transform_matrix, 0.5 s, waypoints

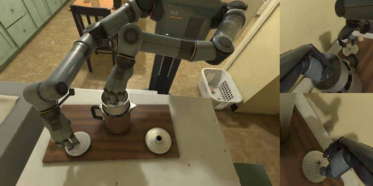R 697 -411 76, -1 0 -100, 77 63 -1, 28, tips 17 25 124, 26 69 124, 6 69 125, -13 40 66. L 570 -256 228, 0 -1 -100, -98 18 0, 4, tips 17 -35 124, 24 -57 125, 6 -55 124, -14 -42 56. Base. Camera 859 -153 648, -62 -3 -79, -14 99 8
right matrix: -0.634 0.773 -0.006 0.697 0.773 0.634 -0.002 -0.411 0.002 -0.006 -1.000 0.076; gripper: 0.028; thumb: 0.017 0.025 0.124; index: 0.026 0.069 0.124; middle: 0.006 0.069 0.125; ring: -0.013 0.040 0.066
left matrix: -0.182 -0.983 0.003 0.570 -0.983 0.182 -0.008 -0.256 0.007 -0.004 -1.000 0.228; gripper: 0.004; thumb: 0.017 -0.035 0.124; index: 0.024 -0.057 0.125; middle: 0.006 -0.055 0.124; ring: -0.014 -0.042 0.056
base: 0.000 0.000 0.000

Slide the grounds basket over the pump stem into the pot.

right matrix: -0.634 0.773 -0.006 0.697 0.773 0.634 -0.002 -0.411 0.002 -0.006 -1.000 0.077; index: 0.025 0.069 0.124; ring: -0.013 0.040 0.067
left matrix: -0.182 -0.983 0.002 0.570 -0.983 0.182 -0.010 -0.256 0.010 -0.004 -1.000 0.215; gripper: 0.000; thumb: 0.017 -0.046 0.121; index: 0.023 -0.049 0.122; middle: 0.006 -0.051 0.122; ring: -0.014 -0.043 0.056
